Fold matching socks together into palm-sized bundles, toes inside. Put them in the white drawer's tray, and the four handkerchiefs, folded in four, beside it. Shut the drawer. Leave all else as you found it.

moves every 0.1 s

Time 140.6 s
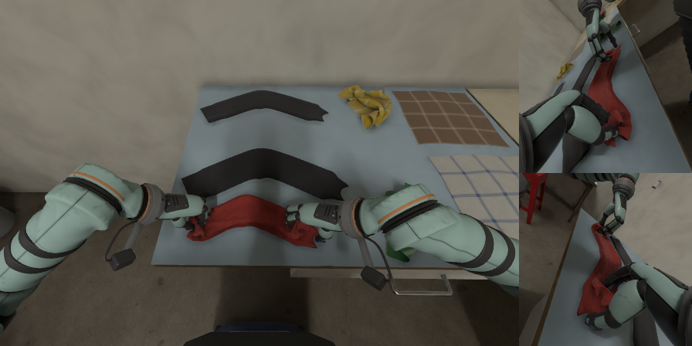C555 R522607289494600504415493552050t512508604i518570605m503570605e611590256 L467607294500600500411500455001t513471605i518458605m507458605e389597253 E500538

R500502499
Rt501500500m501500500
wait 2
R499502500t501502500i500499500
R498502501t501507500i500496500m500498500
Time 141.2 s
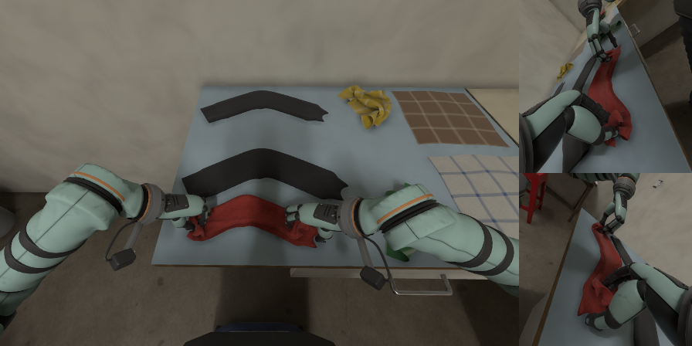C555 R522607290495600504415493552050t512508604i518570605m504570605e611589257 L467607294500600500411500455001t513471605i518458605m507458605e389597253 E500538

R497502501t501518498i499489499m500494499
R497502501t502523497i499487499m500493499
R497502501t503531493i499483497m500490498
R497501501t503530489i500480494m500487497
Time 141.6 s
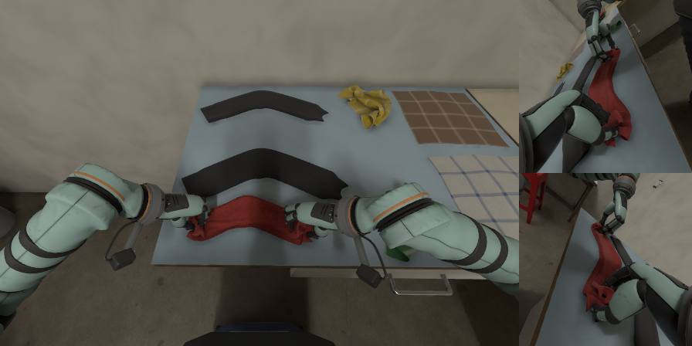C555 R521607290494600504415493552022t514527602i517559604m504563604e610590258 L467607294500600500411500455001t513471605i518458605m507458605e390597253 E500538

R498501500t502520493i500483495m500489498
R498500500t500508498i500490498m500492500
R498499501t499500502i500494500m500497501
R498500501t499495503i500498500m500499501
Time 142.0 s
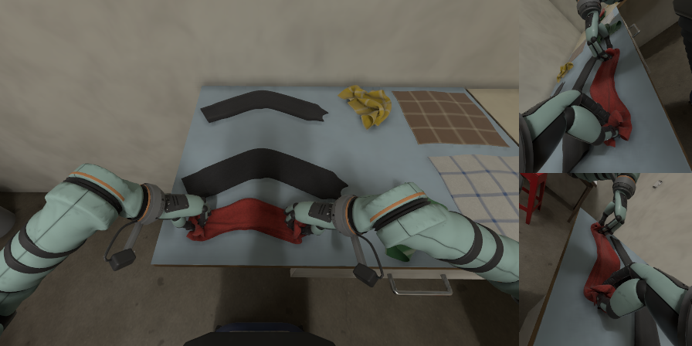C555 R520607291494600504415493552001t515538599i517551603m504553603e609590258 L467607294500600500411500455001t513471605i518458605m507458605e389597253 E500538

R498500501t499494503i500499500m500500501
R497500501t499497502i500499500m500499501
R497501501t500500501i500498501
R498501501t500504499i500497500m500498500
